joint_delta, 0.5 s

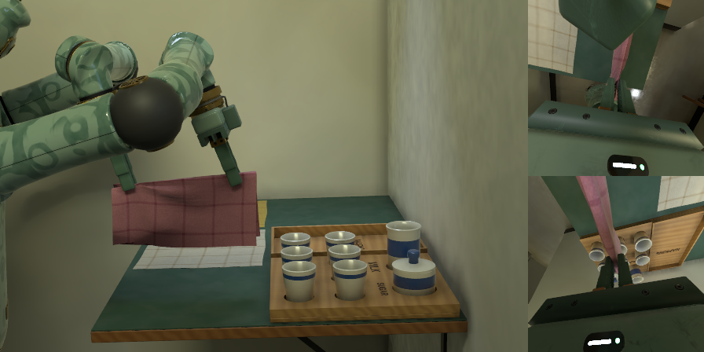R joints 123 34 -87 106 -134 122 47, 551 -150 207, 32 -11 -94, 32 95 0, 9. L joints 125 -2 -80 106 134 -115 129, 381 -95 205, 26 -8 -96, -32 -95 -1, 7. Torso joints 192. Base. Camera 240 -1338 467, 29 94 -21, 95 -30 -4

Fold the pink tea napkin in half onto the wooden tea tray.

R500501500501500500500499 L500500500500500500500500 B507505500
